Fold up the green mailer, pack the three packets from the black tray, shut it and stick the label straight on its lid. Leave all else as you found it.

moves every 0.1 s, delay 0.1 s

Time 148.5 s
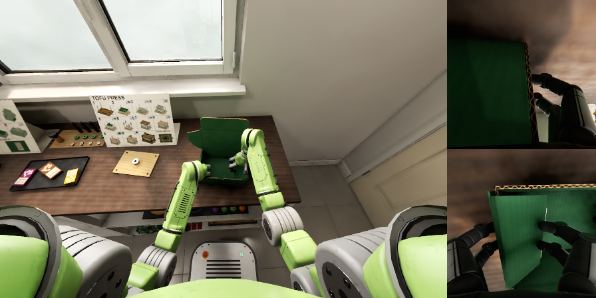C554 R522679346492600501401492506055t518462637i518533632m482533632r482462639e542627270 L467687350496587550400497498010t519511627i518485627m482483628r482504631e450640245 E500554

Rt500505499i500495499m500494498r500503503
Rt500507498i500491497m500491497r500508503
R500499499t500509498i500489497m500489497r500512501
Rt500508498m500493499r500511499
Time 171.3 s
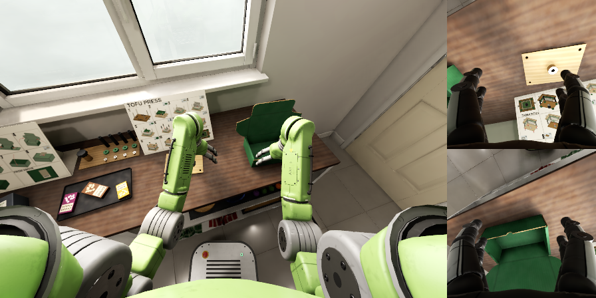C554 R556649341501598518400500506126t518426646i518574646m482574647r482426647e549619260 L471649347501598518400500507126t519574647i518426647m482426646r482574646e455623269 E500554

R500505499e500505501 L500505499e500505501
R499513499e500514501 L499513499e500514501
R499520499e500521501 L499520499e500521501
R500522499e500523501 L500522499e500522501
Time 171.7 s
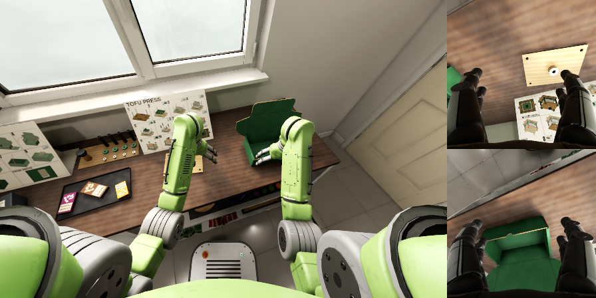C554 R556649342501598518400500506126t518426646i518574646m482574647r482426647e549619260 L471649347501598518400499507126t519574647i518426647m482426646r482574646e455623269 E500554

R500520499e500521501 L500520499e500520501
R500513499e500514501 L500513499e500515501
hold
hold
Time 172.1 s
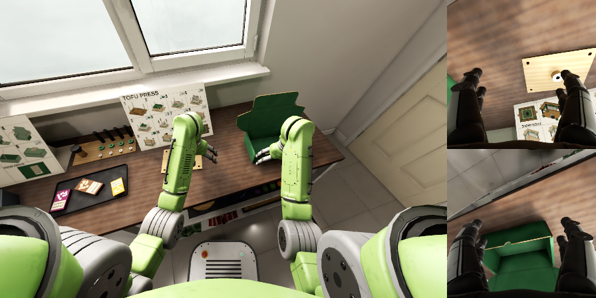C554 R556649341501598518400500506126t518426646i518574646m482574647r482426647e549618260 L471649346501598518400500506126t519574647i518426647m482426646r482574646e455623269 E500554

hold
hold
hold
R503499499500498500500t500505500i500496500m500496500r500504500 L478501494499499500500t500496500i500504500m500504500r500496500
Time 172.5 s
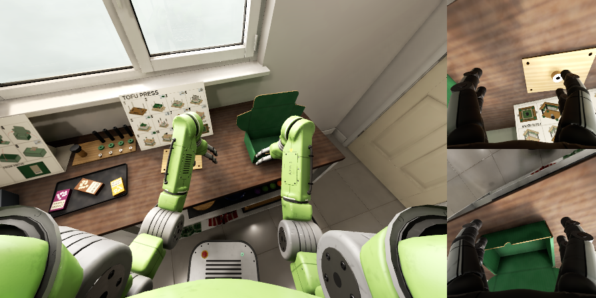C554 R556649341501598518400500506126t518426646i518574646m482574647r482426647e549618260 L471649347501598518400500507126t519574647i518426647m482426646r482574646e455623269 E500554

R506499499499495500500t500511500i500490500m500491500r500510500 L456502488499498500500t500490500i500510500m500510500r500490500
R507498499499494499500t500512500i500488500m500489500r500512500 L447502484499497500500t500489500i500511500m500512500r500488500
R506497499500494499500t500510500i500489500m500489500r500511500 L447502484498497500500t500490500i500511500m500511500r500489500
R507498499500494499500t500507500i500489500m500489500r500511500 L448502485498497500500t500493500i500511500m500511500r500489500
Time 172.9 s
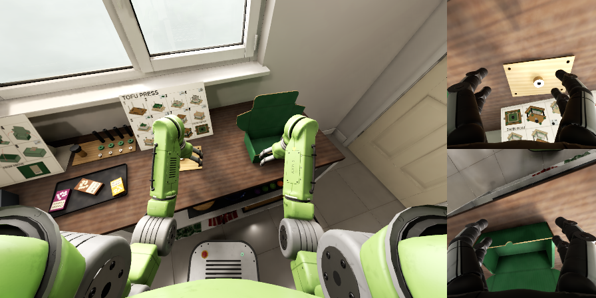C554 R559648341501599517400501499110t518437647i518563647m482564647r482437647e550617260 L454650342501599517400500504111t519564647i518436647m482437647r482563647e451623264 E500554

R508498500499494499500t500506500i500488500m500489500r500511500 L448503486498497500500t500494500i500511500m500512500r500488500
R508498500499494500500t500505500i500488500m500489500r500511500 L448502486498497501500t500495500i500511500m500511500r500488500
R507498500499495500500t500506500i500488500m500489500r500511500 L447503486498496501500t500494500i500511500m500511500r500489500
R507498499499495499500t500507500i500488500m500489500r500512500 L447502486498497501500t500493500i500511500m500505500r500495500
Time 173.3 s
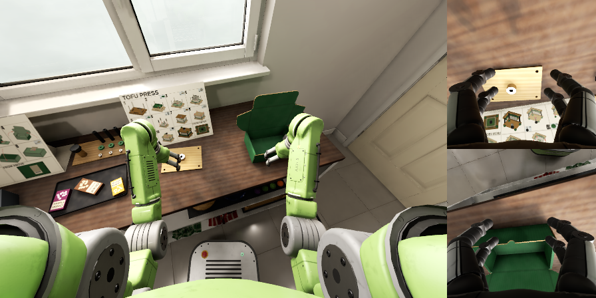C554 R562648342499599516400501490089t518445647i518550647m482551647r482450647e551616261 L432651336501599514400501499090t519556647i518449647m482450647r482549647e446622260 E500554

R507498499499494499500t500508500i500488500m500489500r500512500 L448502485498497500500t500492500i500504500m500505500r500495500
R508497499499494499500t500508500i500488500m500489500r500512500 L448502485498497500500t500491500i500504500m500504500r500496500
R508498499500494499500t500509500i500488500m500488500r500512500 L448502485498497501500t500498500i500501500m500501500r500499500
R508498500500494499500t500509500i500488500m500488500r500512500 L448502486498497501500t500499499i500509499m500507499r500493499
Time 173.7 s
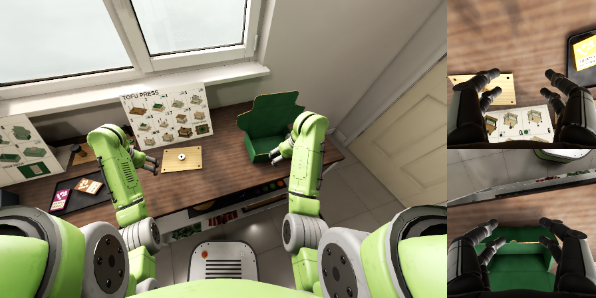C554 R565647342500599514402502482066t518454647i518536647m482538647r482464647e552614263 L409652330501599511400502495073t519546647i518456647m482456647r482543647e441621260 E500554

R508498500499494500500t500510500i500488500m500487500r500512500 L448502486498497501500i500501500m500502500r500499500
R508497500499495500500t500512500i500495500m500489500r500506500 L448502486498497501500t500496500m500501500
R507498499499495499500t500512500i500495500m500494500r500506500 L448502486498497501500t500497500i500501500m500502500r500498500
R507498499499494499500t500512500i500496500m500496500 L448502486498497501500t500493500i500509499m500510499r500490499
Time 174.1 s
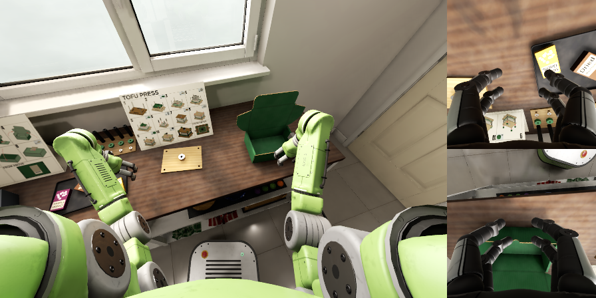C554 R569646342499599513404502473039t518470647i518525647m482523647r482476647e553612264 L384653324501600508401501490068t519544647i518459647m482459647r482541647e431618264 E500554

R508498499499494499500t500502500i500495499m500495499r500505499 L448501486499497501500t500499500i500501500m500501500r500499500
R508498499500494499500t500505498i500489497m500489497r500511497 L448501486499497501500t500499500i500497500m500497500r500503500
R508498499500494500500t500504500i500499500m500500499r500501500e503502504 L448501486498497501500i500494500e471485507
R508498500499494500500t500506499i500495499m500496499r500505499 L448501486498497501500m500496500r500504500e468484507
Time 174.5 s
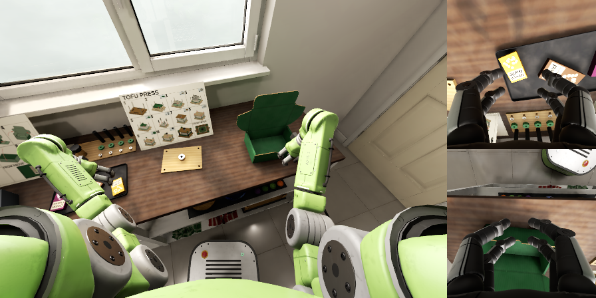C554 R572646342499599512406503465026t518476646i518517645m482516646r482483645e554611265 L364654319501600506401501486064t519542647i518461647m482461646r482539646e422616267 E500554

R508498500499494499500t500499501i500505501m500505501r500495501 L448501486499496501500e466487507
R508499499499495499500t500500501r500496501 L449502486499497501500e465489507
R508497499499495499500i500504501m500504501 L448501486498497501500e464485506
R508497499499494500500t500501500 L448501486498497501500
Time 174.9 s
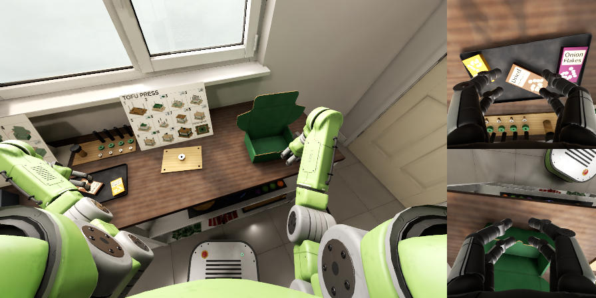C554 R575645342498599510410503457026t518478647i518520646m482520646r482480646e555611266 L342656312501600503402502482067t519541647i518458646m482459646r482542646e408609270 E500554

R508498499499494500500 L449501487499497501500
R508499500500494499500 L449501487499497501500
R508498500500495499500 L452500488499497502500
R505499499500497500500e502502504 L470499492e481486502
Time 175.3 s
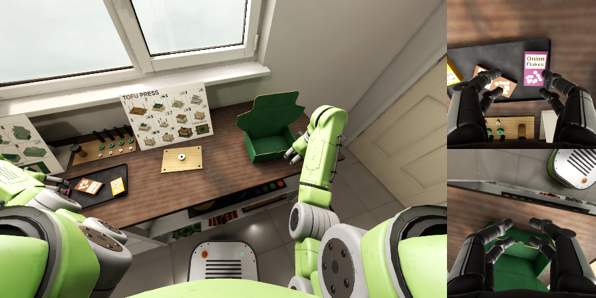C554 R578645342498600509414503449027t518479647i518521647m482521646r482479647e557609268 L320657306502600500403502477067t519541647i518458646m482459646r482542646e390600272 E500554

Re501503503 L490499497e493496501
Le501500501
R502499499500500500500
hold
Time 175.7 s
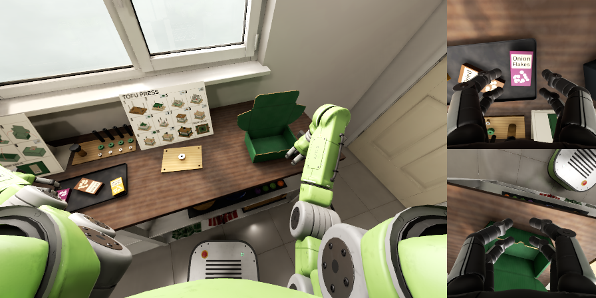C554 R579644342498600509415503448027t518479647i518521647m482521646r482479647e557609268 L315656305500600500403500476067t519541647i518458646m482459646r482542646e385595273 E500554

L501499500500500500500
hold
L501506500t500501500i500499500m500499500r500501500
L501520500
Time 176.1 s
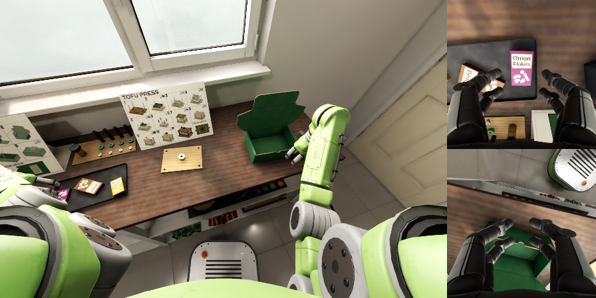C554 R579644342498600509415503448027t518479647i518521647m482521646r482479647e557608268 L315656306500600500403500476067t519541647i518458646m482459646r482542646e385595273 E500554

L502529501
L501528500
L501523500
L501518499
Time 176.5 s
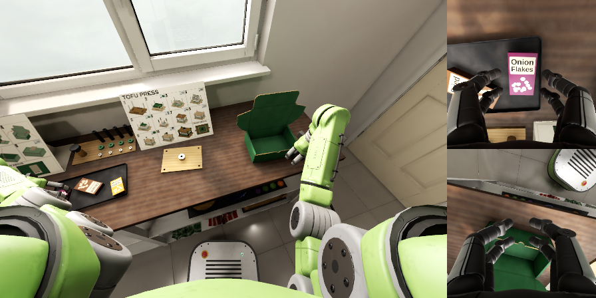C554 R579644342498600509415503448027t518479647i518521647m482521646r482479647e557608268 L315668306500600500403500477068t519542647i518458646m482458646r482542646e384598273 E500554

L503512499
L506504500
L510504501
L510506501
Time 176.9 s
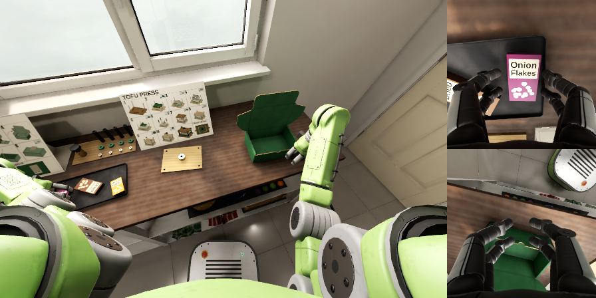C554 R579644342498600509415503448027t518479647i518521647m482521646r482479647e557609268 L316672307499600500403499476068t519542647i518458646m482458646r482546646e386602273 E500554

L508507500r500496501
Lr500494501
Li500501500m500501500r500496501
L505506499t500494500i500507500m500507500r500490501
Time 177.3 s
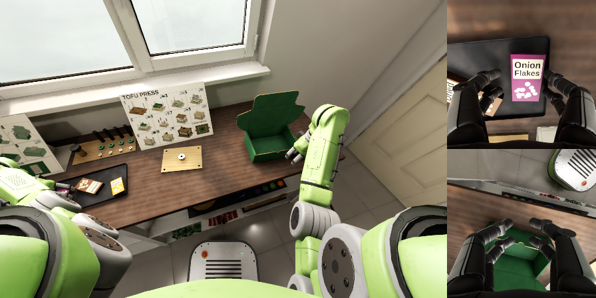C554 R579644342498600509415503448027t518479647i518521647m482521646r482479647e557609269 L317672307498600500403498476070t519544647i518458646m482458646r482548646e387603273 E500554

Lt500490499i500514499m500514499r500484500
Lt500487499i500517498m500517498r500480499
Lt500487499i500514498m500514498r500483498
Lt500487499i500512498m500513498r500486498
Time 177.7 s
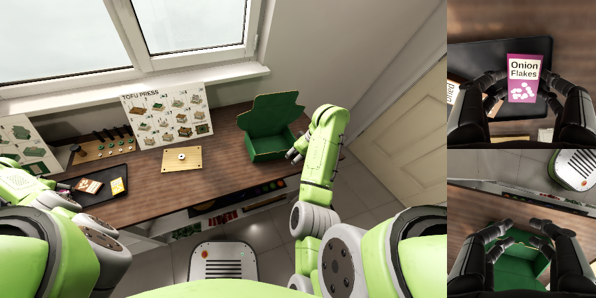C554 R579644342498600509415503448027t518479647i518521647m482521646r482479647e557609268 L318673307499600500403499477051t519537646i518470646m482469646r482536646e387604273 E500554

Lt500490499i500511498m500512498
hold
hold
L502494499r500489499
L502484499
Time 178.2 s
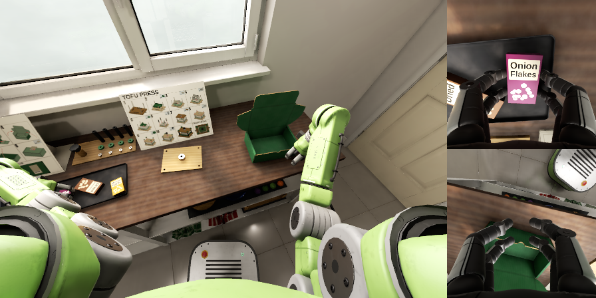C554 R579644342498600509415503448027t518479647i518521647m482521646r482479647e557608268 L318673307500600500403500477049t519535646i518470646m482469646r482535646e387603273 E500554

L501473499
L501465499
L501462498
L501461499
